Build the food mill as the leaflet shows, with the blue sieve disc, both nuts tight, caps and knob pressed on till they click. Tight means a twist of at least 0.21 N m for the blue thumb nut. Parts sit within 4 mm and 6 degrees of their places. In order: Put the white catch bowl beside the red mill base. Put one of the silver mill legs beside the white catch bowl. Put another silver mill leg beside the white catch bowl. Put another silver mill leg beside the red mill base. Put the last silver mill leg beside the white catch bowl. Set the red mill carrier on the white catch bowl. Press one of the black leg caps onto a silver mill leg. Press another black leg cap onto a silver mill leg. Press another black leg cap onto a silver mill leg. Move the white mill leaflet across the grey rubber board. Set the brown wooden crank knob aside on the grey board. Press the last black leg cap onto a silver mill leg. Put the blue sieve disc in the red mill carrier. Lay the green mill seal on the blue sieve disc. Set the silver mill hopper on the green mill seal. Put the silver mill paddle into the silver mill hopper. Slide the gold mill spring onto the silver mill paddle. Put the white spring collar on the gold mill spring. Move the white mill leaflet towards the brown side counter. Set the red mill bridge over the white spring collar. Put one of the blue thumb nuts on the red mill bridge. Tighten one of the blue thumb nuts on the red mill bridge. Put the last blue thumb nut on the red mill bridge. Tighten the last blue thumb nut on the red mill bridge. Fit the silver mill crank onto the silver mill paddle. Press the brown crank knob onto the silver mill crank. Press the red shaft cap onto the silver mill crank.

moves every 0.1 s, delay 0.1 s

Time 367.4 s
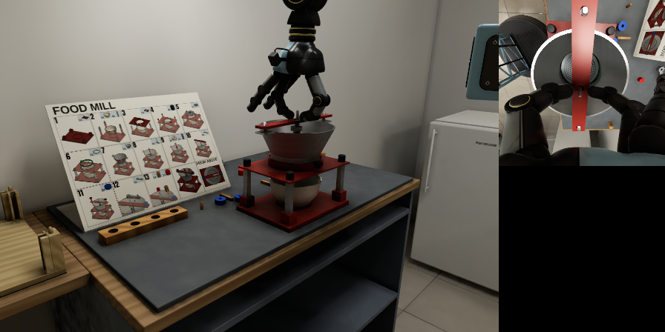C517 R530540472497600500431498572022t500474658i530626656m500519660r470628654e570365448

R501504500
R500505500
R500505499
R500504499
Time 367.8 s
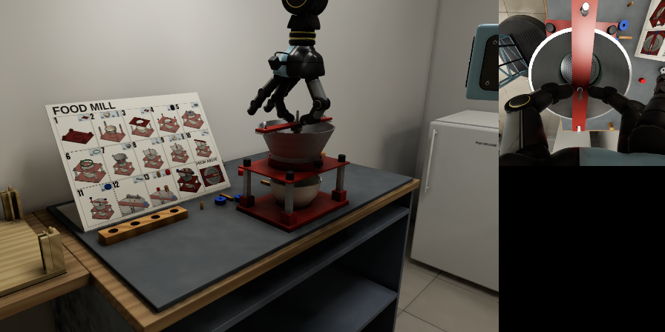C517 R530542472497600500431498572022t500474658i530626656m500519660r470628654e569366449

R500499500
hold
hold
hold
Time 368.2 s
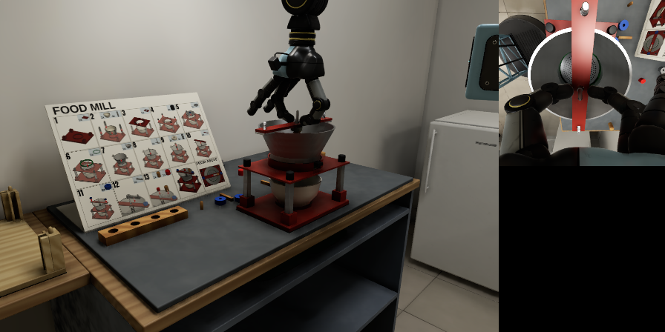C517 R530542472497600500431498572022t500474658i530626656m500519660r470628654e569366449

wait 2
R500500500t500502499m500497499
Rt500501500m500499500
Rt500499500m500501500
hold
Rt500498500m500502500
Rt500497500m500505500r500499501
Rt500494500i500499501m500508500r500498502
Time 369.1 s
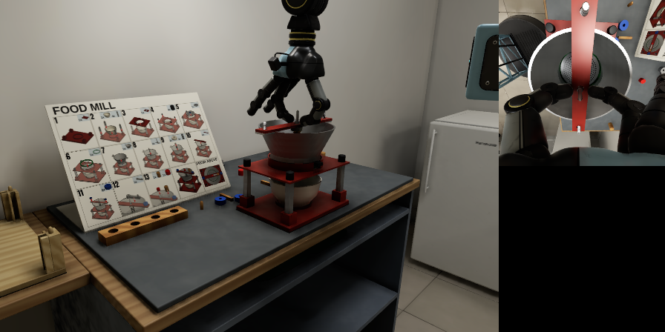C517 R530542472497600500431498572024t500473658i530626656m500520660r470628654e569366449

Rt500492501m500510500r500497503
Rt500494500
Rt500498500
hold
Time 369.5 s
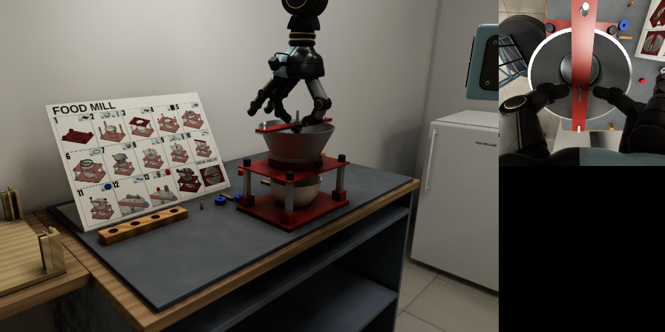C517 R530542472497600500431498572041t500466658i530625657m500530660r470626656e569366449

hold
R500497499
R500489499
R500481500
R501477500
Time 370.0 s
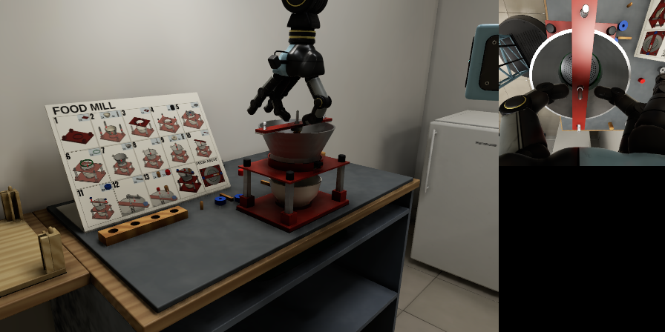C517 R530539472497600500431498572041t500466658i530625657m500531660r470625656e572363447

R501478501
R500482500
R499488499
hold
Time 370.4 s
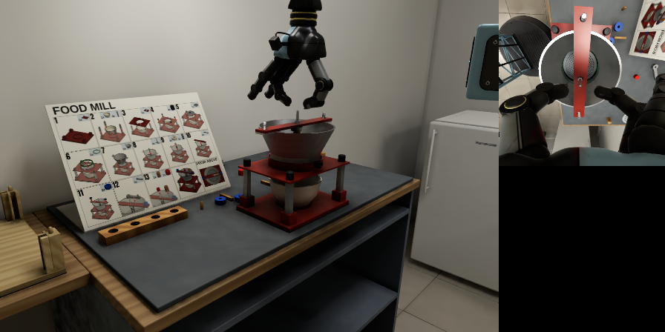C517 R530530472497600500431498572041t500466658i530625657m500531660r470625656e578359442

hold
R501500501
hold
Rt500498502m500502502
